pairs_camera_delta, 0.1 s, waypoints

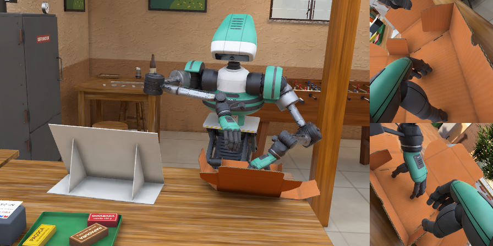R 205 105 1727, -4 99 15, 36 15 -92, 30, tips 15 24 124, 21 69 125, 4 69 125, -12 70 122, -28 72 110. L 302 249 1681, -5 97 23, 100 3 9, 90, tips 15 6 124, 21 -99 125, 4 -100 125, -13 -99 122, -28 -99 105. Base. Camera 1461, 4 -96 -26

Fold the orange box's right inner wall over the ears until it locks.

R: position x=+24 y=+18 z=+29 rotation rx=-5.4 ry=+11.4 rz=+1.6 grip=-1 thumb thumb_x=+0 thumb_y=+0 thumb_z=+0 index index_x=+0 index_y=-1 index_z=+0 middle middle_x=+0 middle_y=+0 middle_z=+0 ring ring_x=+0 ring_y=+0 ring_z=+0 little little_x=+0 little_y=+0 little_z=+0 | L: position x=+0 y=+12 z=+4 rotation rx=+0.7 ry=+0.2 rz=+0.2 grip=-15 thumb thumb_x=+0 thumb_y=-10 thumb_z=+2 index index_x=+0 index_y=+0 index_z=+0 middle middle_x=+1 middle_y=+1 middle_z=+0 ring ring_x=+0 ring_y=+0 ring_z=+0 little little_x=+0 little_y=-1 little_z=+0 | base forward=+0 left=+0 turn_left=+0.0
